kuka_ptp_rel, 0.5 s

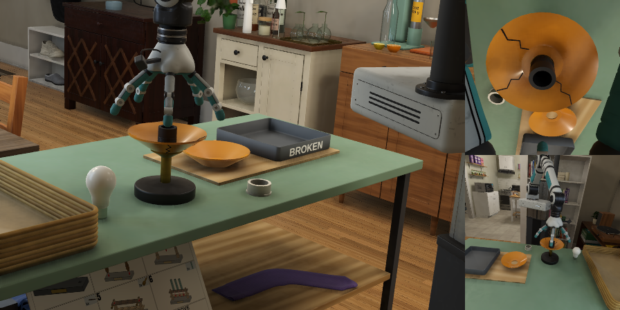R joints -45 46 84 0 50 63, 494 443 177, 0 0 -100, 95 -31 0, 158, tips 0 -112 131, 107 -35 133, 66 90 133, -66 91 132, -105 -34 133. Torso joints 796. Camera -991 922 554, 88 -37 -28, -37 -93 7

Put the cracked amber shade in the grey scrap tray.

PTP_REL {A1 0.04, A2 3.73, A3 -0.64, A4 0.00, A5 -2.91, A6 -0.03}
SET_thumb({thumb_x 0.0, thumb_y 6.1, thumb_z 4.9})
SET_index({index_x -6.9, index_y 2.0, index_z 4.8})
SET_middle({middle_x -4.3, middle_y -5.6, middle_z 5.5})
SET_ring({ring_x 4.5, ring_y -5.8, ring_z 5.6})
SET_little({little_x 6.6, little_y 2.4, little_z 5.4})
